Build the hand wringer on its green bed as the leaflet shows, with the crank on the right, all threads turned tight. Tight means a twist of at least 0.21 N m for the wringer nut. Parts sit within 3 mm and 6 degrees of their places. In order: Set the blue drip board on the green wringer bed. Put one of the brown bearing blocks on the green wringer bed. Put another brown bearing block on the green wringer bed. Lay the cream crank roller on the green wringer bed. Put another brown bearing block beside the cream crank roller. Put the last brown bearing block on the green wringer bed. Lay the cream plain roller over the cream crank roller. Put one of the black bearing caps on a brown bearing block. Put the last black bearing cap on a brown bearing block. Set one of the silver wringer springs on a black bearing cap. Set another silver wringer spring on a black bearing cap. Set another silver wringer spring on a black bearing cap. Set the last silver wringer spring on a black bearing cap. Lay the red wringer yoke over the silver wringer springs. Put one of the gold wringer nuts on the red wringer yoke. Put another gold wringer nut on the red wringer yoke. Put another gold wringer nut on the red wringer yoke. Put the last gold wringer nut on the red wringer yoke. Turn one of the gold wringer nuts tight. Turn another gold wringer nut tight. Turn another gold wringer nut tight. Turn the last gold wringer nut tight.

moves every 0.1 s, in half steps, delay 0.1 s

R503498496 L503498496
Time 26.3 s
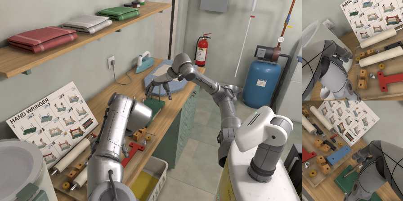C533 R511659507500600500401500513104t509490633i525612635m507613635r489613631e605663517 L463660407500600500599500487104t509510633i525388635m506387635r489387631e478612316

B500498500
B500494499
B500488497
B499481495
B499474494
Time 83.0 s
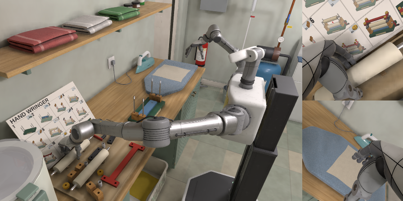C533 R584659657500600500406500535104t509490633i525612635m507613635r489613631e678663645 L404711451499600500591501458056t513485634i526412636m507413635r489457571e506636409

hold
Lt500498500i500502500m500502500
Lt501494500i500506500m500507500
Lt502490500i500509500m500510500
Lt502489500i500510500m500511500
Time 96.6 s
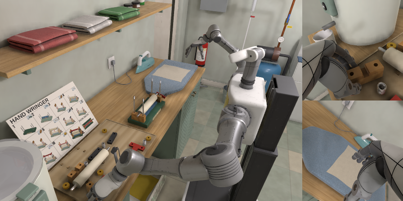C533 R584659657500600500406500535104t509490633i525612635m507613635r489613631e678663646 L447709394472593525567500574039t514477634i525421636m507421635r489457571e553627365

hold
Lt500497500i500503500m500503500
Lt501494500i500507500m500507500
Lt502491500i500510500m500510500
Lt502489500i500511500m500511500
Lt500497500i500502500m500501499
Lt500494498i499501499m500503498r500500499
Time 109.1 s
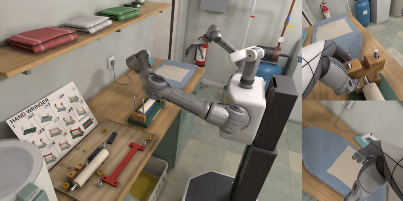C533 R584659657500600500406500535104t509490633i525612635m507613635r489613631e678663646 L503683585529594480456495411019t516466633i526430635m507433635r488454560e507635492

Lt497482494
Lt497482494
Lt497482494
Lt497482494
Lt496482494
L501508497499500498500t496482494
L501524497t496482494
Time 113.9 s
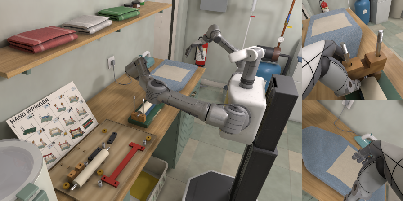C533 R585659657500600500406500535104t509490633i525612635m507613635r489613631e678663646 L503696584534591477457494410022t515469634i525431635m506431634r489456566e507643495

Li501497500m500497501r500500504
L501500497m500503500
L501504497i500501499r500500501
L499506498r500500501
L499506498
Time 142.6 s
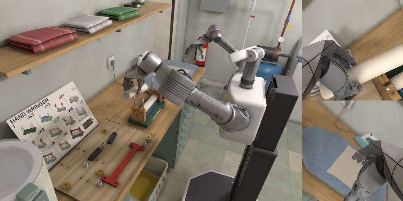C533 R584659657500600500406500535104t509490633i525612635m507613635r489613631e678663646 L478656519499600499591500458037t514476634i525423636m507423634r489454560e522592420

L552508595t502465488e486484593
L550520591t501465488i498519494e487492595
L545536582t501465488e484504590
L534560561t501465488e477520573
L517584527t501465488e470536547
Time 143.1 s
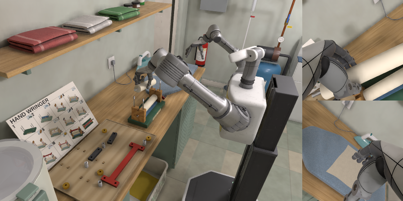C533 R585659657500600500406500535104t509490633i525612635m507613635r489613631e678663646 L491661543500600499591500458037t514476634i525423636m507423635r489454560e519589444

L504586503504500498500t501465488e469544523
L501566493t501465488e474538511
L501536493t501465488
Lt501465488
Lt501465488
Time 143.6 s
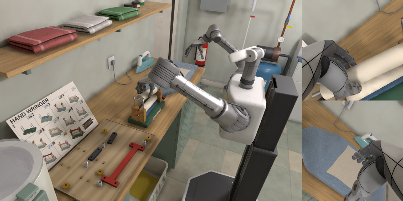C533 R584659657500600500406500535104t509490633i525612635m507613635r489613631e677663646 L493679547500600500591500458037t514476634i525423635m507423635r489454560e513596451

Lt501465488
Lt501465488
Lt501465488
Lt501465488
L502496495t501465488
Lt501465488
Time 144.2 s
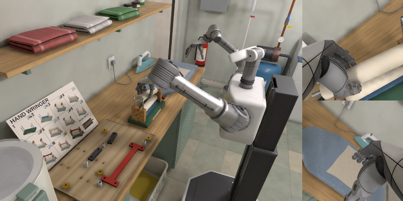C533 R584659657500600500406500535104t509490633i525612635m507613635r489613631e678663646 L493680547500600500591500458037t514476634i525423635m507423634r489454560e512597451

Lt501465488
L501494497t500465488
Lt500465488
L501492497t500465488
L503486496t500465488
L503482496505500497500t500465488
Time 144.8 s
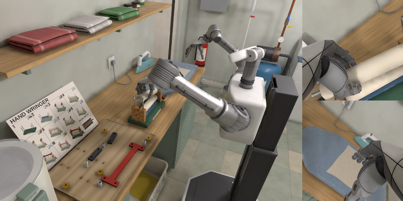C533 R584659657500600500406500535104t509490633i525612635m507613635r489613631e678663646 L493680547500600500591500458037t514476634i525423635m507423634r489454560e512597451

L502486495512500496500t500465488
L500496491519500492500t500465488
L499502489524500490500t500465488
L499504489526500489500t500465488
L502502490522500491500t500465488
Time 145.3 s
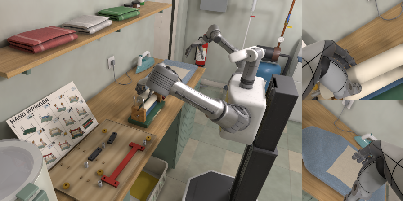C533 R584659657500600500406500535104t509490633i525612635m507613635r489613631e678663646 L493679546506599513591500458037t514476634i525423635m507423634r489454560e511600444

L503500494516500492500t500465488
Lt500465488m500515496
Lt500465488
Lt500465488
Lt500465488
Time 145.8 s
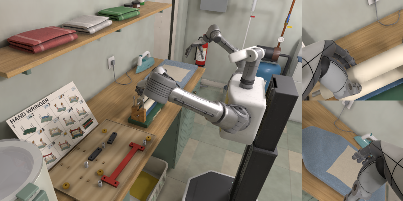C533 R585659657500600500406500535104t509490633i525612635m507613635r489613631e678663646 L493680546510597521591500458037t514476634i525423635m507422635r489454560e508605438

Lt500465488
L500500496t500465488
L501504497t499465488
L501506497502498499500t499465488
L503506496t499465488e497504508
L503506496t499465488e498502505
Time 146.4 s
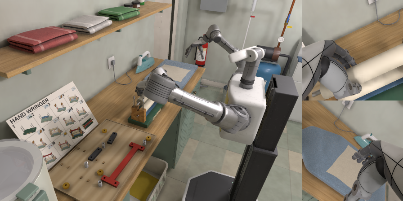C533 R584659657500600500406500535104t509490633i525612635m507613635r489613631e678663646 L493681546510597522591500458037t514476634i525423635m507422635r489454560e508606438

L503506496501500502500t499465488
L501506497t499465488
L501506497t499465488
L501504497t499465488
L503506496t499465488
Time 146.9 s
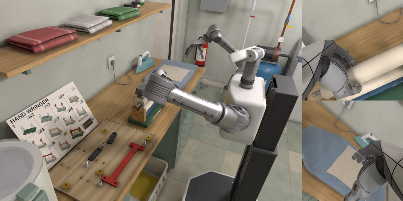C533 R584659657500600500406500535104t509490633i525612635m507613635r489613631e678663646 L493684546509597521591500459037t514476634i525423635m507422635r489454560e507607439

L503506496t499465488
L503506496t499465488
L501506497t499465488
L501506497t499465488
L501506497t499465488
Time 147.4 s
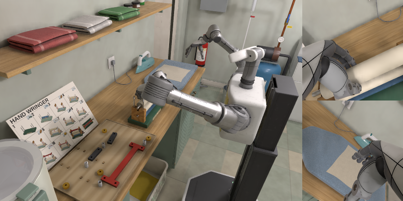C533 R584659657500600500406500535104t509490633i525612635m507613635r489613631e678663646 L493687546510597521591500459037t514476634i525423635m507422635r489454560e506609439

L503506496t499465488
L503506496t499465488
L501506497t499465488
L501504497t499465488
L501504497t499465488
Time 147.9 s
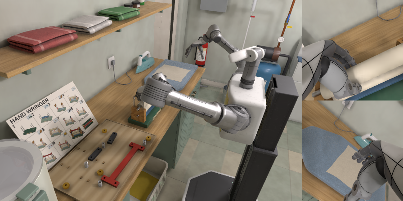C533 R584659657500600500406500535104t509490633i525612635m507613635r489613631e678663646 L493690546509597522591500459037t514476634i525423635m507423635r489454560e505611439

Lt499465488
Lt499465488
Lt499465488
Lt499465488
L503500496t499473492i499514496m499512496
Lt499491498i500505499m500504499
Lt500501500i500499500m500500501
Lm500499500
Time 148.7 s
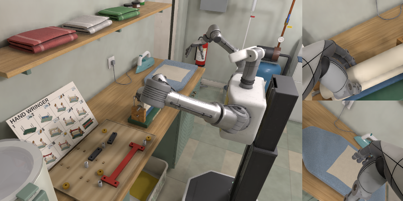C533 R585659657500600500406500535104t509490633i525612635m507613635r489613631e678663646 L493691546509597522591500459039t514477634i526422635m507422635r489454560e505612439

L501496497t500501500
L501478497i500499500
L500454496500502500500t500502500i500497500m500498500e517464498
L497422490496510502500t499506500i500494500m500493500r500501503
L491402482493520504500t499509500i500491500m500490500r500502506
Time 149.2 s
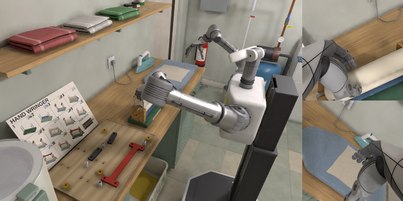C533 R584659657500600500406500535104t509490633i525612635m507613635r489613631e678663646 L493685546510597522591500458044t514479634i526419636m507420635r489454560e506609439

L477402465491530505500t498510500i500490500m500489500r500503507
L463416447491536505500t498509500i500489500m500489500r500502507
L451438433492538506500t498510500i500489500m500489500r500501505
L449458428491540509500t498510500i500489500m500489500e525494444
L448476426491540509500t498511500i500489500m500489500r500500502e517506450
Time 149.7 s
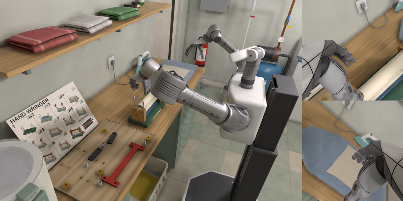C533 R585659657500600500406500535104t509490633i525612635m507613635r489613631e678663646 L484664534510599512575501433075t511494634i526402636m507402635r489457570e515598426

L448486426491538509500t499509500i500492500m500492500e507518453
L448498426491538509500i500497500e500526457
L449506425494538510500m499499500e497530461
L450514427494538510500
L452520430495538512500
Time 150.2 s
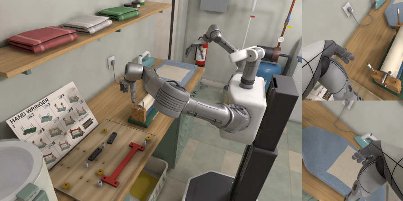C533 R584659657500600500406500535104t509490633i525612635m507613635r489613631e678663646 L470663516504600503548501412095t510505634i526394636m507393635r489457571e517602413

L455528431495540512500
L455534431495540512500
L456542433497538511500
L457550435498538513500e488544486
L459562438498538513500e487546489
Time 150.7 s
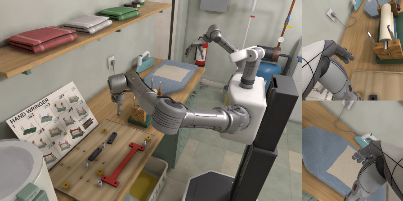C533 R585659657500600500406500535104t509490633i525612635m507613635r489613631e678663645 L457672499494600500515501401095t510505634i526394636m506393635r489457571e515614405

L464572444499538512500e483552493
L470586452499538512500e480556497
L478592462501534511500e480556501
L488578477500526509500e484546504
L496554488501518506500e486530507
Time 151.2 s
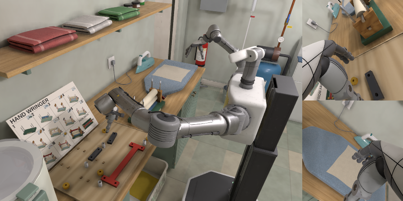C533 R584659657500600500406500535104t509490633i525612635m507613635r489613631e678663646 L448693487485599504482501402095t510505634i526394636m506393635r489457571e512627402

L501526497e492514506
L502508499e496506505
Le496504505
hold
L502502499
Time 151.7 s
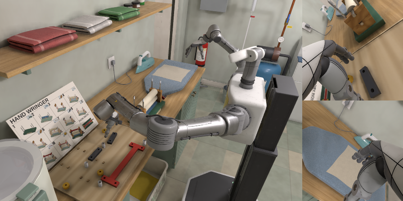C533 R585659657500600500406500535104t509490633i525612635m507613635r489613631e678663645 L448698486483598505477501403095t510505634i526394636m506393635r489457571e510631403

L502518499
L502536499
L502552499
L501558497
L501550497500502500500
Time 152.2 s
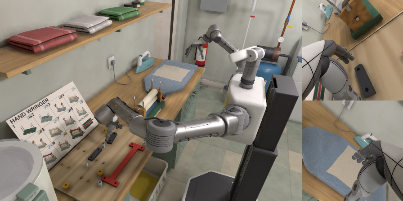C533 R585659657500600500406500535104t509490633i525612635m507613635r489613631e678663645 L448707487483598505477501403095t510505634i526394636m506393635r489457571e509634403

L502536499
L502516499
L504504498
hold
hold
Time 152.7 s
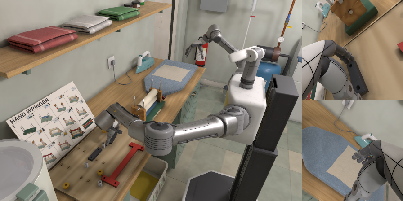C533 R585659657500600500406500535104t509490633i525612635m507613635r489613631e678663645 L448714487484599505476501403095t510505634i526394636m506393635r489457571e508639404

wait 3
L502498499
hold
hold
Lt500498500i500502500m500504500
Lt501494500i500506500m500507500
Lt501491500i500509500m500510500
Lt502490500i500510500m500510500
Lt500502500i500504500m501500500
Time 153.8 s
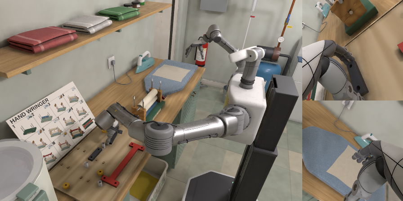C533 R585659657500600500406500535104t509490633i525612635m507613635r489613631e678663645 L448713487484598505476501403084t510500634i526399636m506399635r489457571e508638404

Lt500495501i500501500m500502500
Lt501483501i499505501m500507500r500499497
Lt501472500i499510501m500512499r500500497
L502490499t501472499i499512501m500513499r500500497
L502476499t501473499i499513501m500514499r500500497e500486504
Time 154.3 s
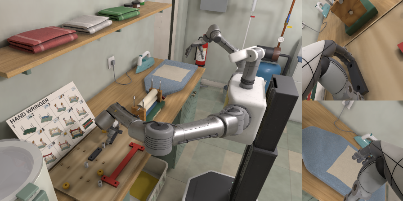C533 R585659657500600500406500535104t509490633i525612635m507613635r489613631e678663645 L448713487484599505476501403081t511498634i526400636m507400635r489456569e508638404

L503454501500492500500t501474499r500500497e504470503
L507434505500482500500t501474499r500500497
L513422511500472500500t501474499i499513500r500499497
L518422518500466500500t501474499r500499497
L524430524500464500500t501474499r500499497
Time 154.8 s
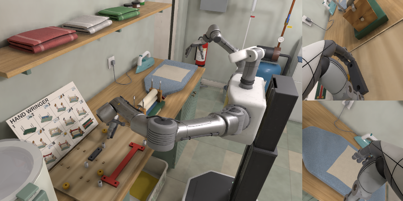C533 R584659657500600500406500535104t509490633i525612635m507613635r489613631e678663645 L449701488483599503487501401080t511497634i526401636m507401635r489456565e511630402

L527436529500462500500t501474499e521442500
L529442530500462500500t501474499r500499498
L530446532501462502500t501474499
L533452532501462502500t501474499r500499499
L534456534500462500500t501474499r500499499
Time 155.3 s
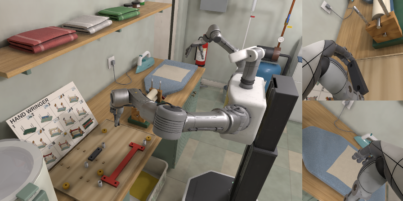C533 R585659657500600500406500535104t509490633i525612635m507613635r489613631e678663646 L455685495483598497521501402080t511497634i526401636m507401635r489455561e517616401

L532458535500462500500t501474499
L533460537502462499500t501474499
L536460538503462501500t501474499
L536462538500462500500t501474499e496470536
L537462540500462500500t501474499e494466544
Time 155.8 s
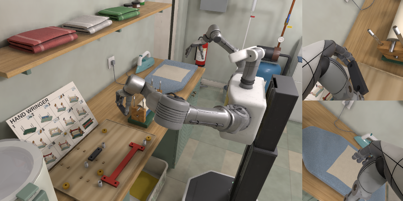C533 R584659657500600500406500535104t509490633i525612635m507613635r489613631e678663646 L464675505485598492552501415080t511497634i526401636m507401635r489454560e518609406

L537464541500462500500t501474499m499514499e493466551
L541466544500462500500t501474499e493466556
L544468545500462500500t501474499e493464565
L546470548500464500500t501474499e495460573
L549474551500464500500t501474499
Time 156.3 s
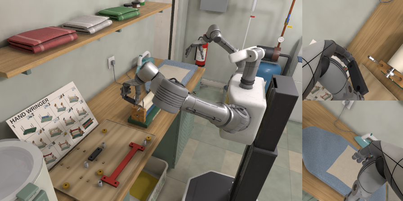C533 R585659657500600500406500535104t509490633i525612635m507613635r489613631e678663646 L474666516489599487578501437080t511497634i526401636m507401635r489454560e517600419

L542486546500470500500t501474499
L530502532500480500500t501474499
L517510516500488500500t501473499
Lt501473499
Lt501474499
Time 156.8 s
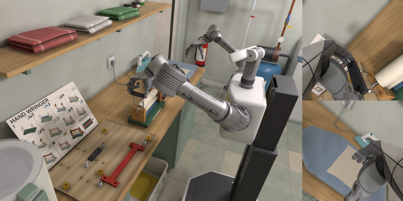C533 R585659657500600500406500535104t509490633i525612635m507613635r489613631e678663646 L483664526492599485590501457080t511498634i526401636m507401635r489454560e516594433

Lt501474499
Lt501474499
L501502497t501473499
L502506495t501473499
L502508495503500501500t501474499
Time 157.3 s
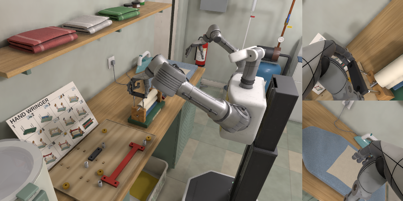C533 R585659657500600500406500535104t509490633i525612635m507613635r489613631e678663645 L483665526492599485590501457080t511498634i526401636m507401635r489454560e516594434

L502508495t501474499
L502510495t501474499
L501510497t501474499
L501510497t501474499
L501510497t501473499
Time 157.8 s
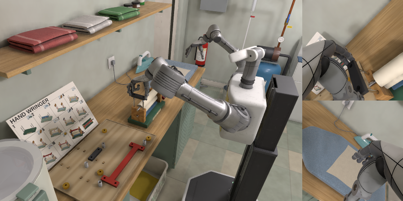C533 R585659657500600500406500535104t509490633i525612635m507613635r489613631e678663646 L483668525491599486590502457080t511498634i526401636m507401635r489454560e515596433

L503510496t501473499
L503508496t501474499
L501508497t501474499
L501510497t501474499
L501510497t501473499i500512501
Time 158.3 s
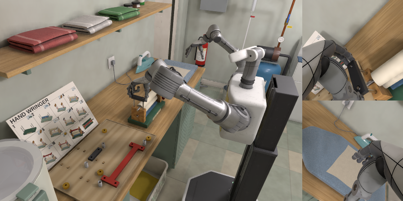C533 R585659657500600500406500535104t509490633i525612635m507613635r489613631e678663646 L483670525491599486590502457080t511498634i526401636m507401635r489454560e514597434

L503508496t501473499
L503506496t501474499
Lt501474499
Lt501474499
Lt501474499i499512500
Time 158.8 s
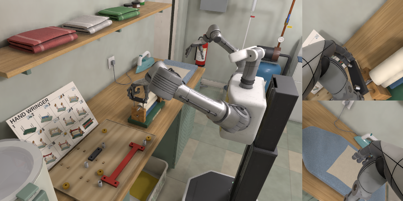C533 R585659657500600500406500535104t509490633i525612635m507613635r489613631e678663646 L483673525491599486590502457080t511498634i526401636m507401635r489454560e513598434

Lt501474499
L501506497t501474499e499500507
L501522497t501474499e494506510
L502540499t501474499
L502554499t501474499
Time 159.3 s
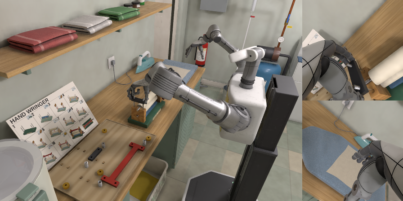C533 R585659657500600500406500535104t509490633i525612635m507613635r489613631e678663646 L483675525491599486590502457080t511498634i526401636m507401635r489454560e513598434

L501552497t501474499
L503538496t501474499
L503520496t501474499
Lt501474499
Lt501473499
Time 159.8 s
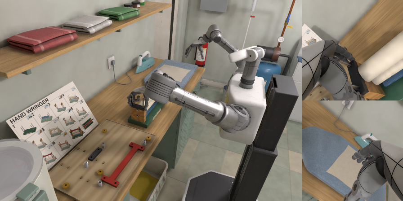C533 R584659657500600500406500535104t509490633i525612635m507613635r489613631e678663645 L483686525491599486590502457080t511498634i526401636m507401635r489454560e509604436

Lt501474499
Lt501474499
Lt500487500i500506500m500507499
L501500497500502500500t500499500i500499500m500500501
Lt500501500m500499500
L501500497500500500500i500499500
L501492497i500499500m500499499
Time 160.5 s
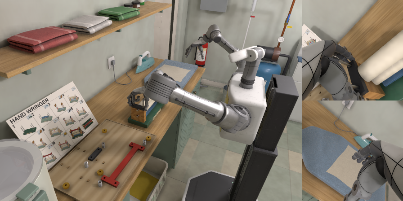C533 R585659657500600500406500535104t509490633i525612635m507613635r489613631e678663645 L483686525491599486590502457084t510499634i526400636m507400636r489454560e509605436

L501480497t500500501m500499500
L501462497t499503500i500496500m500496500
L504448498e519470497
L504448498i500497500m500496500r500502504e519470497
L501456497r500501506e515478499
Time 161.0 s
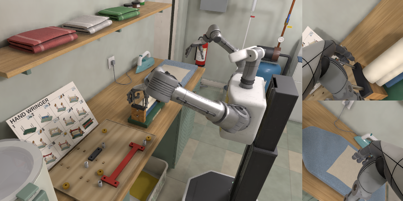C533 R584659657500600500406500535104t509490633i525612635m507613635r489613631e678663646 L483680525491599486590502457090t510502634i526396635m507396635r489454560e511601435

L501472497t500501500i500499500r500501506
Lr500501506
L501496497r500501505
Lr500501504
Li499500500
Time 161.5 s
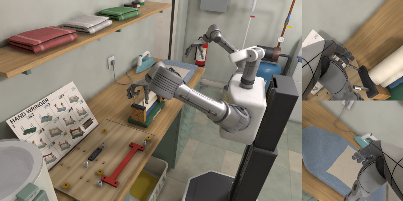C533 R584659657500600500406500535104t509490633i525612635m507613635r489613631e678663646 L483673525491599486590502457093t510504634i526394635m507394635r489456569e513598434

L495494491t500498500i499503500m500503500r500500501
L486488478502498499500t501494500i500507500m500507500
L470486455504498498500t501491500i500510500m500510500
L450492431504500498500t502490500i500511500m500511500
L438502415505500497500t502490500i500511500m500511500e511524422
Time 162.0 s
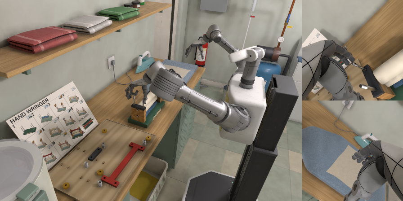C533 R585659657500600500406500535104t509490633i525612635m507613635r489613631e678663646 L480672521492599487591501458081t511498634i526401635m507400635r489456571e514598429

L434510408505500497500t502490500i500511500m500511500e514528423
L434514408505500497500t502490500i500510500m500511500e516530426
L435518410505500497500t502491500i500505500m500506500e514534432
L436522412506500499500t501492500i500505500m500505500e514532441
L435526410506498499500t500497500i500504500m500504500
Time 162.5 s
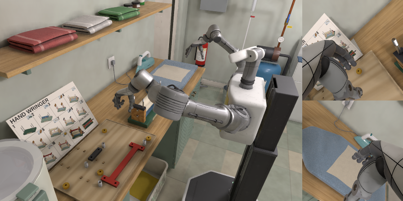C533 R585659657500600500406500535104t509490633i525612635m507613635r489613631e678663646 L463674500495599491590500457050t513483634i526417636m507417635r489456571e517606410

L435528410505498497500t500497500
L436532412505500497500t500495499i500503499m500504499
L437536414505500497500t500499500i500501500m500501500
L439542414506500499500e505526475
L443550421506498499500
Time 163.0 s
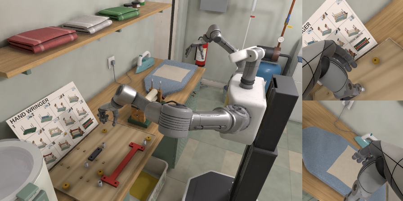C533 R585659657500600500406500535104t509490633i525612635m507613635r489613631e678663646 L446683478498600496591500458038t514476634i525422635m507422635r489456571e520614397

L449558429506500499500m500499500
L460558444
L478550466502500499500
L493532486
L500514496
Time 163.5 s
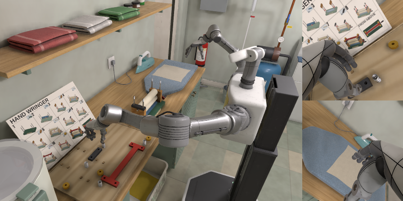C533 R584659657500600500406500535104t509490633i525612635m507613635r489613631e678663645 L433697463500600500590500457041t514478634i526421635m507421635r489456571e520621394

hold
hold
hold
hold
L502518499
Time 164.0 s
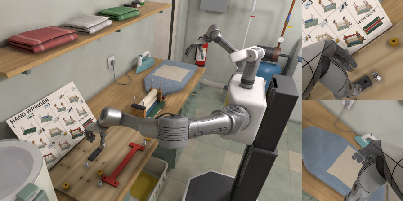C533 R584659657500600500406500535104t509490633i525612635m507613635r489613631e678663645 L433699462500600500591500458041t514478634i526421635m507421635r489456571e519622394

L502538499503500501500
L502554499e486522507
L500558500
L502550499
L501536497
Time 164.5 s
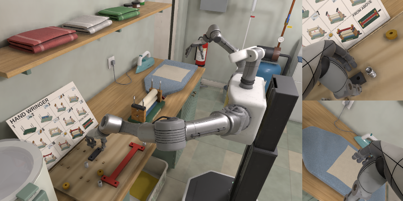C533 R584659657500600500406500535104t509490633i525612635m507613635r489613631e678663645 L433710463500600500591500458041t514478634i526421635m507421635r489456571e517626395

L501516497
hold
hold
Lt500498500i500502500m500502500
Lt501494500i500506500m500505500
Lt501491500i500509500m500508500
